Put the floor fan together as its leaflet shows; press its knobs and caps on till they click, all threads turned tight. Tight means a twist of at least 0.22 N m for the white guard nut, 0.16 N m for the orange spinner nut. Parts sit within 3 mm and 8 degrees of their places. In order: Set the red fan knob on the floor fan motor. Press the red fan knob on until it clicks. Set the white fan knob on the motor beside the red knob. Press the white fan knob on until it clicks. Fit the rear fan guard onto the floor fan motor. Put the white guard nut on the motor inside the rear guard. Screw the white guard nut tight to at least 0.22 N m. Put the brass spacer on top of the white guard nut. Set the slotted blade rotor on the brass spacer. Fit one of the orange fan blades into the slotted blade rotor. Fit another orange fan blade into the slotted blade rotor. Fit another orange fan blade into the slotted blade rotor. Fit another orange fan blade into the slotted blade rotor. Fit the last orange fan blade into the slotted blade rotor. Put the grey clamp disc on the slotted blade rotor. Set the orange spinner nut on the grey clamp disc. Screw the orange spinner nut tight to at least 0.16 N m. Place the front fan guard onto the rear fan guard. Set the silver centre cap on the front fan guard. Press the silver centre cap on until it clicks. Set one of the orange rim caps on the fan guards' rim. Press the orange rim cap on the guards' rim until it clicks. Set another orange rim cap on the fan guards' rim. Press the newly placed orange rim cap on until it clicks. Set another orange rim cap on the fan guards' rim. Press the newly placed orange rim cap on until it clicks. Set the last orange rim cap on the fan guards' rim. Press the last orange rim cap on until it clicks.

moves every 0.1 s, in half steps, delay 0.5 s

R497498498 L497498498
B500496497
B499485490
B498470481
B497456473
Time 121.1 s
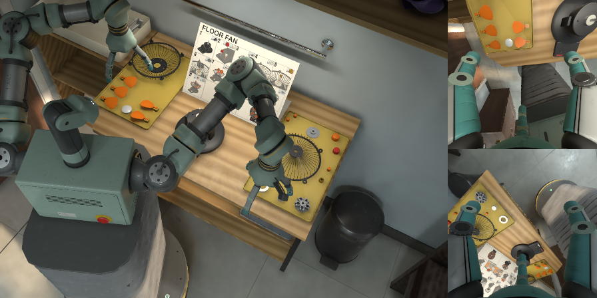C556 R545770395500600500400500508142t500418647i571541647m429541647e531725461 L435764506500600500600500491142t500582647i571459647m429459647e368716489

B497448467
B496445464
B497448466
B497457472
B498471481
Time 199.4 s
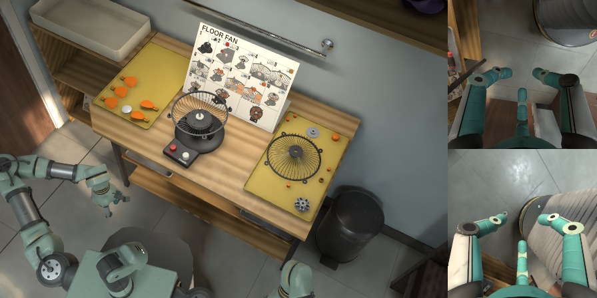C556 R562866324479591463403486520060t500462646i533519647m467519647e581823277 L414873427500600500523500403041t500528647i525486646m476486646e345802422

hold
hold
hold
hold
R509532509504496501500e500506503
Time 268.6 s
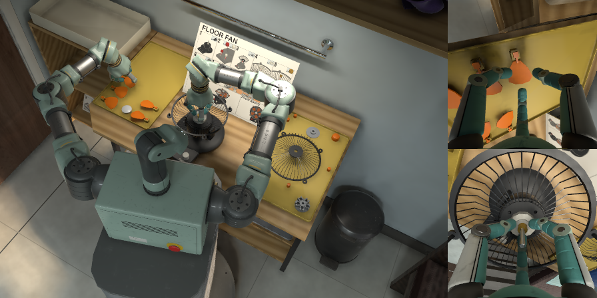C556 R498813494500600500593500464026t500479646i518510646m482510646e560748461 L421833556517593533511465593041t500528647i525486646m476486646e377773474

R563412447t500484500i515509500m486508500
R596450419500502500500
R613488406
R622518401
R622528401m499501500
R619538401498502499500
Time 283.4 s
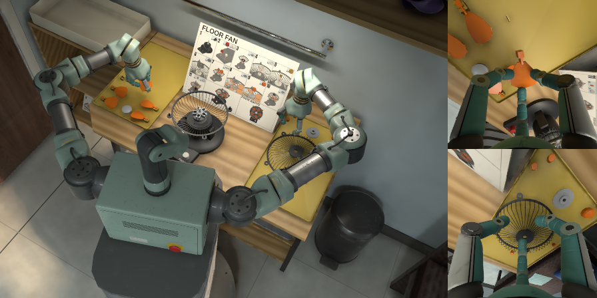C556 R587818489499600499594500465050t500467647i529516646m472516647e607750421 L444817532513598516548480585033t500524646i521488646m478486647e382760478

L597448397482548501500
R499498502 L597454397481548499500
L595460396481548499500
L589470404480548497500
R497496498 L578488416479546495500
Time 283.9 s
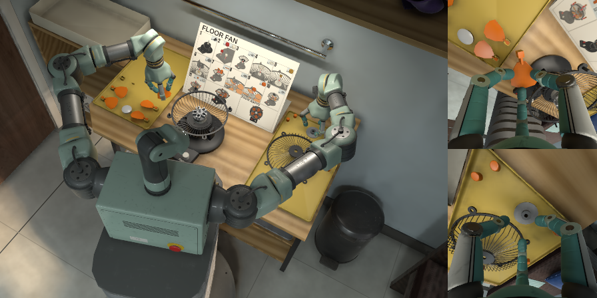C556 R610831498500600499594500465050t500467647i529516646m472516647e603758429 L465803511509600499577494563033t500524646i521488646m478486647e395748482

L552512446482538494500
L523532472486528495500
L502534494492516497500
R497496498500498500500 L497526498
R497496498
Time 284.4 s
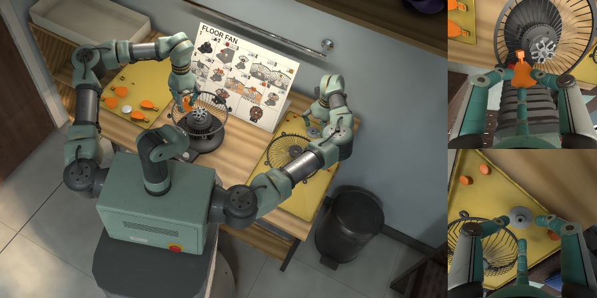C556 R612833499500600500594500465050t500467647i529516646m472516647e602760430 L486793488504598482595501531033t500524646i521488646m478486647e415741484

L497504498
hold
hold
R497496498
hold
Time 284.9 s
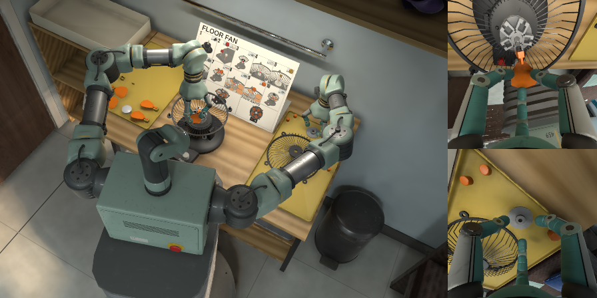C556 R612833499500600500594500466050t500467647i529516646m472516647e602759430 L493798481502596472599501511033t500524646i521488646m478486647e422745485

hold
hold
hold
R494494498
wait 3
R497496498
hold
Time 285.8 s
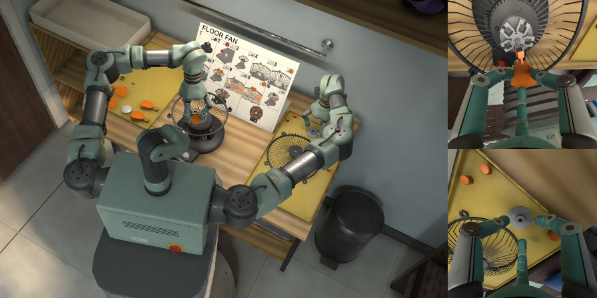C556 R612833499500600500594500466050t500467647i529516646m472516647e602760430 L493799481503596472599500511033t500524646i521488646m478486647e422746485

hold
L501504496500496500500
L504508495501492498500
L504512495
L500508497
L497504498500498500500
L497500498
L500500497
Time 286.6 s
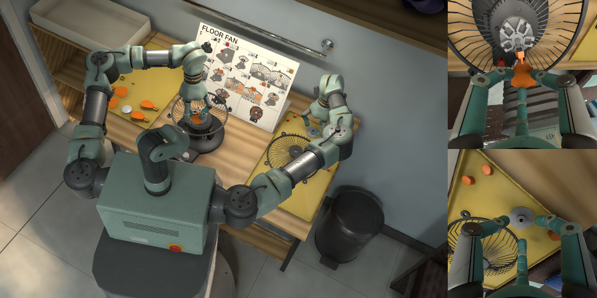C556 R612833499500600500594500466050t500467647i529516646m472516647e602759430 L493799481503596472599501512033t500524646i521488646m478486647e422746485

L501498498500500497500
L497498500495496486500
L492500501490492473500
L486502502487490463500t500482491i479513488m523514487
L484506501491490461500t500484493i481511490m520512489
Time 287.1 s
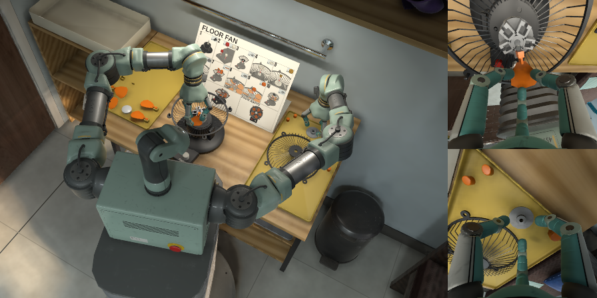C556 R611833499500600500594500466050t500467647i529516646m472516647e602759430 L494801481504596473599500515033t500524646i521488646m478486647e421748486

L488508496505494469500t500482491i479513488m522514487
L491510491517496480500t500479490i476514486m525516485
L495510489528500488500t500482492i479513488m522514487
L495512489527500493500t500484493i481511490m520512489
L497508490521500495500
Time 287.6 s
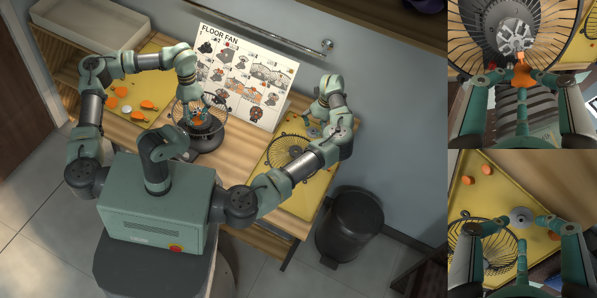C556 R612833499500600500594500466050t500467647i529516646m472516647e602759430 L493801481520593468597486519033t500524646i521488646m478486647e414754486

hold
hold
hold
hold
hold
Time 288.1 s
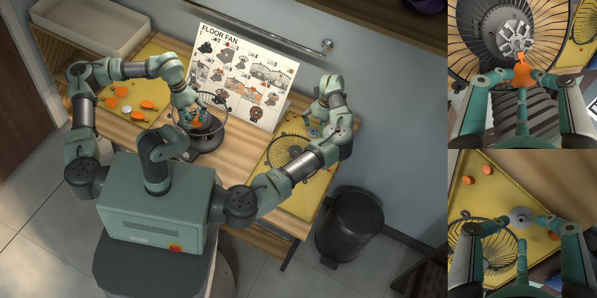C556 R612833499500600500594500466050t500467647i529516646m472516647e602759430 L492804480533593482594470518033t500524646i521488646m478486647e404760485

L495502496510500497500
L495508494515502496500
L495510494515502496500
L496510495
L497506498
L497506498
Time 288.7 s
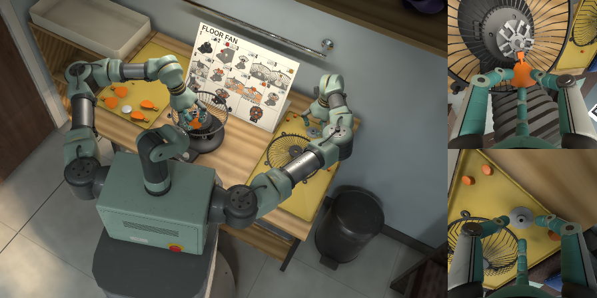C556 R611833499500600500594500466050t500467647i529516646m472516647e602759430 L492805480533593484594469517033t500524646i521488646m478486647e403760485

Lt500489495i486508493m515509492
Lt500498499i496503498m505504498
Lt500504500i503499500m498500500
Lt500505500i504498500m497499500
Lt500505500i504497501
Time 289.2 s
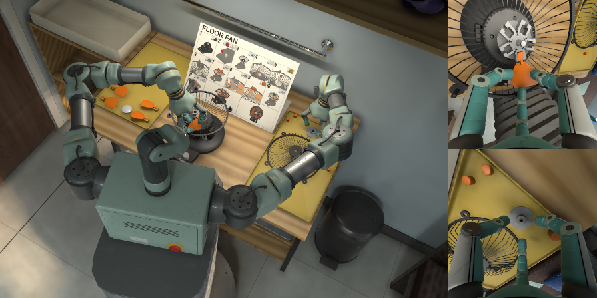C556 R612833499500600500594500466050t500467647i529516646m472516647e602759430 L492807480535593491593466514033t500524646i521488646m478486647e402761484

Lt500502500
L498496499i501499500
L496492499
L493486500
L489474502
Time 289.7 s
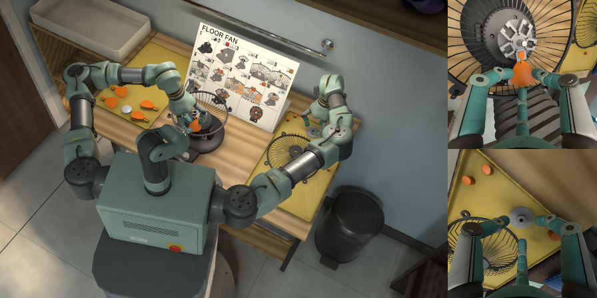C556 R611833499500600500594500466050t500467647i529516646m472516647e602759430 L492807480535593491593467514039t500528646i523487646m477486647e402762484

L476456512500494500500
L460440528500484503500
L430440553500468507500
L403454573499456509500
L381476589499448509500
L376498593500444507500
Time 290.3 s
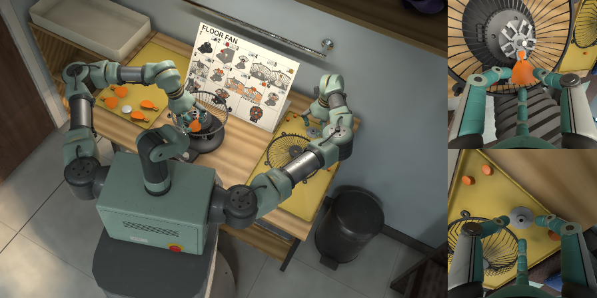C556 R612833499500600500594500466050t500467647i529516646m472516647e602759430 L491806480535593491593467514042t500529646i525486646m475486647e401760484

L380526591502444507500
L385550587502444507500
L389566585504446505500
L389570585503444502500
L390570583504444501500
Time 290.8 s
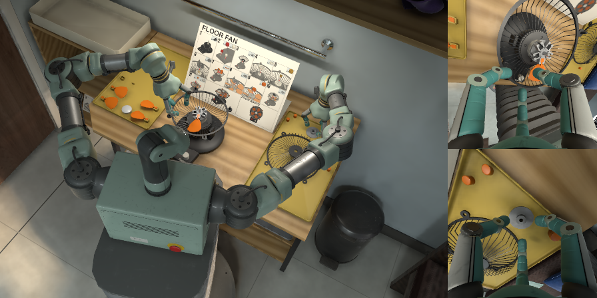C556 R612833499500600500594500466050t500467647i529516646m472516647e602759430 L476796492532595498589471536042t500529646i525486646m475486647e389753480

L390570583506444499500
L390570583507446498500
L390570583507446498500
L394570581506446495500
L403566575506448495500
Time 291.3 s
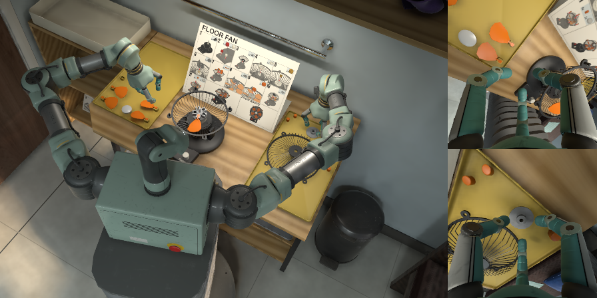C556 R611833499500600500594500466050t500467647i529516646m472516647e602759430 L450806512526596512567473569042t500529646i525486646m475486647e373758472

L423558558506458495500
L447546538507470498500
L470530520505482496500
L485516511504490498500
L492506504
